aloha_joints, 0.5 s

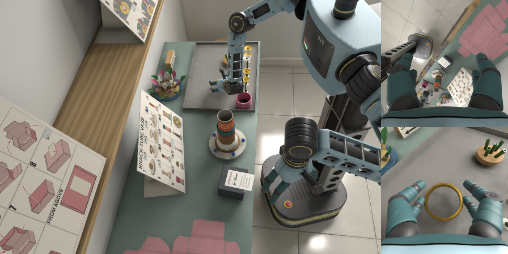R joints 56 30 -133 69 -143 77 75, 380 -417 50, 19 -79 -59, -97 -22 -1, 68, tips 18 -42 131, 19 42 131, -19 45 131, -19 -49 131. L joints 118 88 -91 108 -80 115 39, 370 429 544, 0 0 -100, 96 28 0, 112, tips 19 66 131, 19 -66 131, -19 -66 131, -19 66 131. Torso joints 905. Base. Camera 589 760 1362, 0 -58 -81, -97 20 -14
[2.054, 1.533, -1.581, 1.892, -1.393, 2.012, 0.679, 1.00, 0.019, 0.066, 0.131, 0.019, -0.066, 0.131, -0.019, -0.066, 0.131, -0.019, 0.066, 0.131, 0.969, 0.515, -2.317, 1.205, -2.503, 1.341, 1.303, 0.61, 0.018, -0.042, 0.131, 0.019, 0.042, 0.131, -0.019, 0.045, 0.131, -0.019, -0.049, 0.131, 0.905, 0.000, 0.000, 0.000]

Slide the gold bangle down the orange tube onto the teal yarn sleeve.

[2.056, 1.531, -1.580, 1.891, -1.392, 2.015, 0.679, 1.00, 0.019, 0.066, 0.131, 0.019, -0.066, 0.131, -0.019, -0.066, 0.131, -0.019, 0.066, 0.131, 1.283, 0.663, -2.360, 1.769, -2.535, 1.563, 1.261, 0.61, 0.019, -0.042, 0.131, 0.019, 0.043, 0.131, -0.019, 0.029, 0.130, -0.019, -0.031, 0.130, 0.904, 0.000, 0.000, 0.000]
